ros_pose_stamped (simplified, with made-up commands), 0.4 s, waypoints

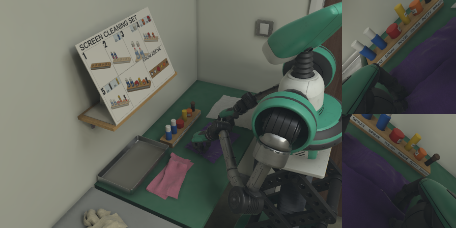R 351 -153 22, 0 0 -100, 100 -8 0, 22, tips 15 28 124, 24 65 125, 6 65 125, -10 40 66, -21 39 60. L 393 30 15, 2 -1 -100, -98 20 -2, 3, tips 15 -35 124, 24 -49 125, 5 -56 122, -10 -43 56, -22 -42 51. Base. Camera -90 1070 1029, 43 -70 -57, -87 -49 -5
right_pose: {position: {x: 0.3513, y: -0.1531, z: 0.0219}, orientation: {x: 0.736, y: 0.677, z: -0.003, w: 0.000}}
right_gripper: {position: 0.0222}
right_thumb: {thumb_x: 0.0151, thumb_y: 0.0279, thumb_z: 0.1244}
right_index: {index_x: 0.0239, index_y: 0.0655, index_z: 0.1250}
right_middle: {middle_x: 0.0062, middle_y: 0.0648, middle_z: 0.1249}
right_ring: {ring_x: -0.0098, ring_y: 0.0399, ring_z: 0.0659}
right_little: {little_x: -0.0208, little_y: 0.0389, little_z: 0.0596}
left_pose: {position: {x: 0.3934, y: 0.0297, z: 0.0155}, orientation: {x: -0.632, y: 0.775, z: -0.010, w: 0.002}}
left_gripper: {position: 0.0026}
left_thumb: {thumb_x: 0.0154, thumb_y: -0.0351, thumb_z: 0.1242}
left_index: {index_x: 0.0244, index_y: -0.0494, index_z: 0.1253}
left_middle: {middle_x: 0.0054, middle_y: -0.0559, middle_z: 0.1224}
left_ring: {ring_x: -0.0099, ring_y: -0.0429, ring_z: 0.0558}
left_little: {little_x: -0.0218, little_y: -0.0419, little_z: 0.0507}
base: {forward: 0.0000, left: 0.0000, turn_left: 0.000}

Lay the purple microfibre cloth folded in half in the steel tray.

right_pose: {position: {x: 0.3517, y: -0.1532, z: 0.0216}, orientation: {x: 0.736, y: 0.677, z: -0.003, w: 0.000}}
right_gripper: {position: 0.0104}
right_thumb: {thumb_x: 0.0152, thumb_y: 0.0343, thumb_z: 0.1244}
right_index: {index_x: 0.0239, index_y: 0.0590, index_z: 0.1250}
right_middle: {middle_x: 0.0062, middle_y: 0.0584, middle_z: 0.1249}
right_ring: {ring_x: -0.0098, ring_y: 0.0402, ring_z: 0.0655}
right_little: {little_x: -0.0206, little_y: 0.0389, little_z: 0.0597}
left_pose: {position: {x: 0.3925, y: 0.0302, z: 0.0104}, orientation: {x: -0.631, y: 0.775, z: -0.006, w: 0.001}}
left_gripper: {position: 0.0000}
left_thumb: {thumb_x: 0.0170, thumb_y: -0.0578, thumb_z: 0.1152}
left_index: {index_x: 0.0205, index_y: -0.0384, index_z: 0.1204}
left_middle: {middle_x: 0.0052, middle_y: -0.0519, middle_z: 0.1205}
left_ring: {ring_x: -0.0103, ring_y: -0.0424, ring_z: 0.0558}
left_little: {little_x: -0.0212, little_y: -0.0411, little_z: 0.0514}
base: {forward: 0.0001, left: 0.0000, turn_left: 0.000}
